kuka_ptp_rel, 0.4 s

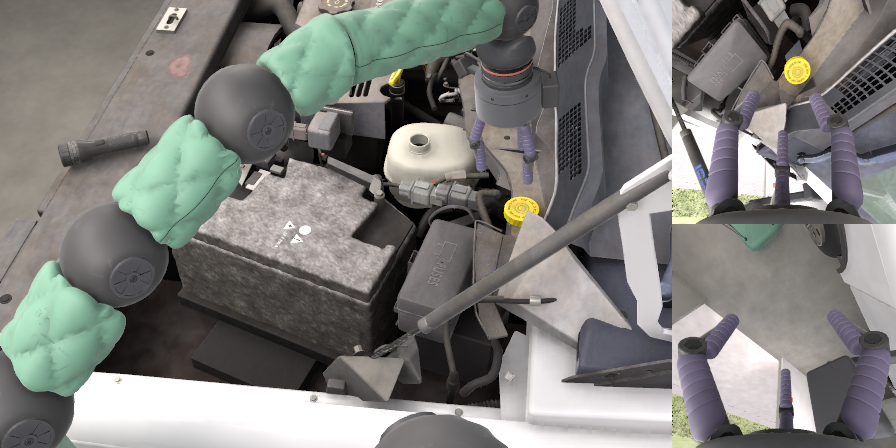R joints -37 24 17 62 -16 90 38, 493 56 1541, 0 0 -100, 0 100 0, 102. L joints 51 37 -1 46 -8 76 -66, 436 750 1365, 12 2 -99, 24 97 5, 65. Torso joints 521. Camera 518 -108 2148, -26 63 -73, 95 32 -5

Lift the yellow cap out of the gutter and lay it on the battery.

R: PTP_REL {A1 0.04, A2 -0.11, A3 0.03, A4 0.09, A5 0.01, A6 -0.04, A7 -0.04}
R: GRIP(102.0)
L: PTP_REL {A1 1.10, A2 5.01, A3 -1.30, A4 -5.12, A5 0.98, A6 0.74, A7 -2.58}
